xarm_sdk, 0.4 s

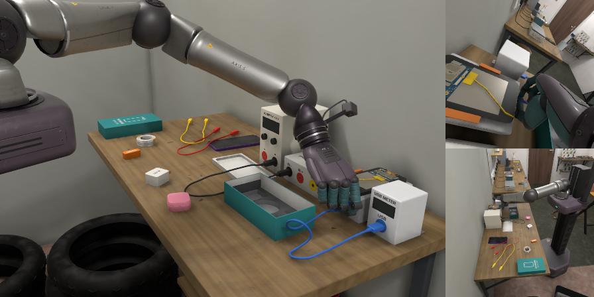R 516 -363 17, 9 -9 -99, -45 -89 4, 1, tips 16 37 106, 19 60 108, 6 45 63, -10 43 56, -22 41 51. Base. Camera -145 -692 408, 67 65 -35, 70 -72 0
arm.set_servo_cartesian([515.8, -363.2, 17.1, 177.5, -6.9, -26.5])
arm.set_gripper_position(9)
arm.move_thumb(15.9, 36.6, 106.1)
arm.move_index(18.7, 59.8, 108.4)
arm.move_middle(6.3, 45.3, 62.6)
arm.move_ring(-9.9, 43.2, 55.7)
arm.move_little(-21.7, 41.4, 51.2)
base.move(0.0, 0.0, 0.0)

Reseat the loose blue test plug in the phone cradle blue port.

arm.set_servo_cartesian([525.4, -363.3, 17.5, 177.8, -7.4, -26.3])
arm.set_gripper_position(0)
arm.move_thumb(20.5, 61.9, 86.4)
arm.move_index(24.1, 33.2, 86.2)
arm.move_middle(6.3, 44.5, 63.1)
arm.move_ring(-10.1, 42.6, 55.9)
arm.move_little(-21.2, 41.0, 51.7)
base.move(-0.1, 0.0, 0.0)
